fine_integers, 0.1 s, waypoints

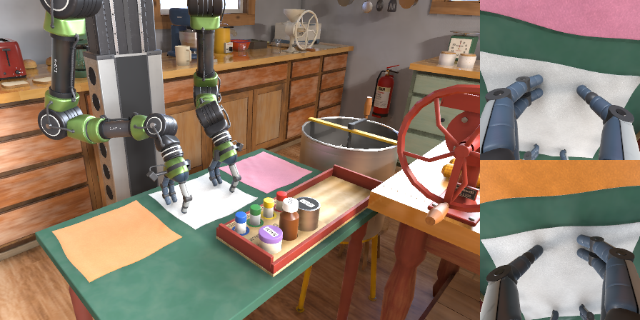R 347 -100 17, -1 -1 -100, -100 2 1, 52, tips 0 -35 145, 12 34 147, -12 34 147. L 345 87 17, -1 0 -100, 100 6 -1, 52, tips 0 35 145, 12 -34 147, -12 -34 147. Base. Camera 1152 -595 582, -67 62 -41, 67 74 2
34714,-10006,1740,21945,-22283,-48,5192,0,-3517,14549,1152,3387,14671,-1151,3384,14679,34483,8668,1715,-21428,-22819,151,5157,0,3473,14507,1152,-3403,14669,-1151,-3386,14679,0,0,0

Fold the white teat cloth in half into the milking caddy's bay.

34660,-9991,1438,21907,-22221,-162,4879,0,-3222,14552,1151,3182,14672,-1151,3184,14679,34435,8695,1495,-21420,-22820,196,4903,0,3279,14512,1151,-3201,14667,-1152,-3184,14679,28,16,-4
